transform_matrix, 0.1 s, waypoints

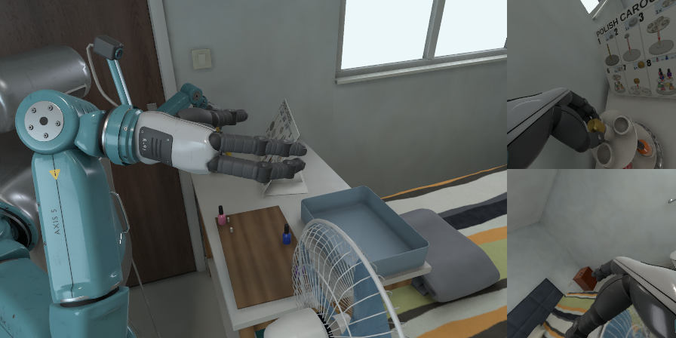R 520 -299 641, 86 49 -18, 48 -87 -6, 96, tips 15 -12 123, 21 106 124, 4 106 125. L 348 780 197, 2 3 -100, -54 -84 -3, 20, tips 15 -29 124, 24 -64 125, 6 -64 125. Base. Camera 507 -663 805, 0 87 -50, 100 -3 -5
right matrix: 0.185 0.483 0.856 0.520 0.036 -0.874 0.485 -0.299 0.982 -0.059 -0.179 0.641; gripper: 0.096; thumb: 0.015 -0.012 0.123; index: 0.021 0.106 0.124; middle: 0.004 0.106 0.125
left matrix: 0.841 -0.541 0.017 0.348 -0.542 -0.840 0.031 0.780 -0.003 -0.035 -0.999 0.197; gripper: 0.020; thumb: 0.015 -0.029 0.124; index: 0.024 -0.064 0.125; middle: 0.006 -0.064 0.125
base: 0.000 0.000 0.000

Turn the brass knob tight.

right matrix: 0.184 0.481 0.857 0.520 0.034 -0.875 0.484 -0.299 0.982 -0.060 -0.177 0.641
left matrix: 0.452 -0.891 0.030 0.348 -0.892 -0.452 0.019 0.780 -0.003 -0.035 -0.999 0.198; gripper: 0.006; thumb: 0.016 -0.037 0.122; index: 0.023 -0.059 0.124; middle: 0.006 -0.060 0.123
